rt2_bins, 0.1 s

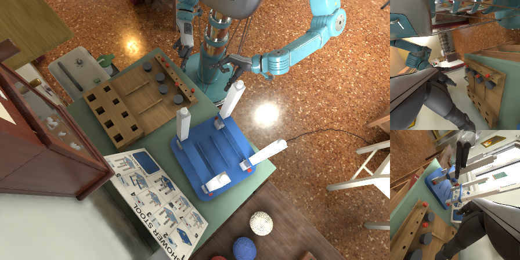R 412 32 958, 44 -17 -88, 58 80 14, 68, tips 15 -10 124, 15 103 125, 6 43 74. L 414 228 993, 78 -33 -54, 41 91 4, 68, tips 16 10 124, 16 -103 125, 6 -44 74. Base. Camera 878 380 1732, -30 -13 -95, -58 81 7

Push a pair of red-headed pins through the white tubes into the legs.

0 128 126 124 126 126 123 101 128 134 129 128 122 129 128 128 127 128 126 123 130 131 131 91 128 123 129 128 133 130 128 128 127 128 128 128
